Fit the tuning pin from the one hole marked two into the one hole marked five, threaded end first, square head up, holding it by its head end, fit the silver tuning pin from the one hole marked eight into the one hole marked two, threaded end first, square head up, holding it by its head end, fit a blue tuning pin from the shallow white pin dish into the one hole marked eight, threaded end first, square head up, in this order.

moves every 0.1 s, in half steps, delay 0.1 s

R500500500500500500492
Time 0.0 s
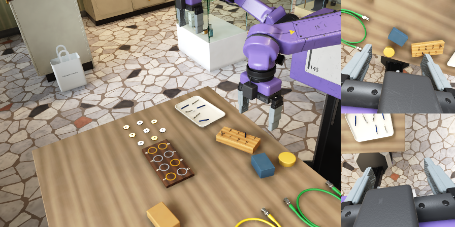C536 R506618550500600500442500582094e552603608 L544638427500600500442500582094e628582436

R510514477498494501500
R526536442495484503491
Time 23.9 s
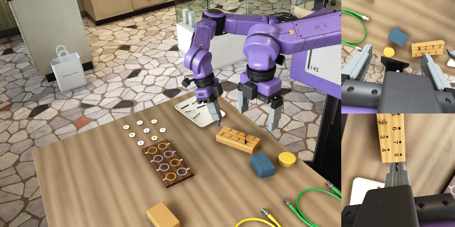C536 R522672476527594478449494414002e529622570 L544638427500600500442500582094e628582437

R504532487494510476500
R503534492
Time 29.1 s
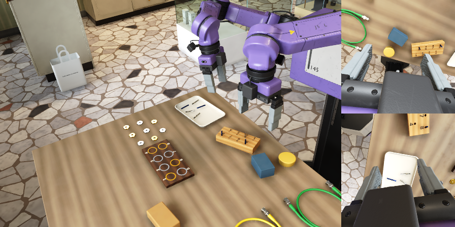C536 R525653499514598490443500418070e534612586 L544638427500600500442500582094e628582437

hold
hold
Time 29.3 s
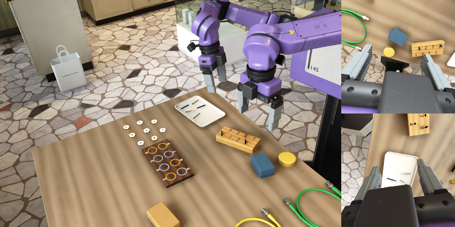C536 R525653499514598490443500418070e534612586 L544638427500600500442500582094e628582437

done
